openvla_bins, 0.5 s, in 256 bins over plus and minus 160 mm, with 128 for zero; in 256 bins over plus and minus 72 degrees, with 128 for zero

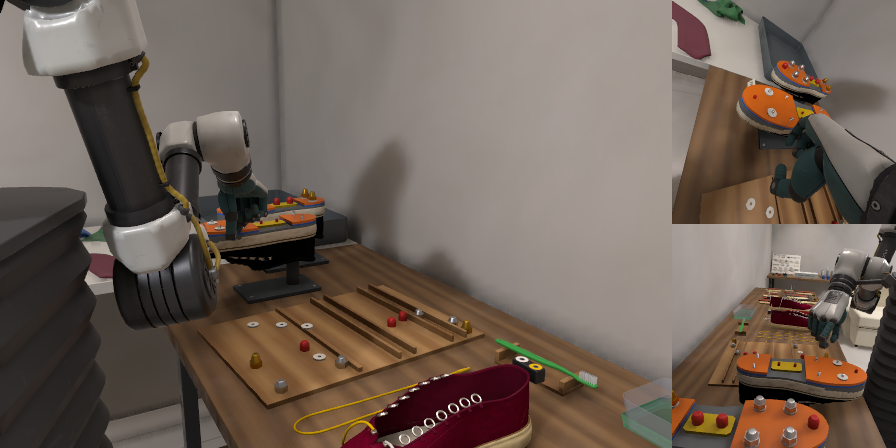R -180 25 1014, 1 96 27, 7 -27 96, 17, tips 17 24 106, 17 70 107, 7 44 75, -10 41 66, -21 39 59. Base. Camera 418, -1 -97 -24

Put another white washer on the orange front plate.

152 212 107 125 127 127 47 128 128 128 128 128 128 128 128 128 128 128 128 128 128 128 128 128 128
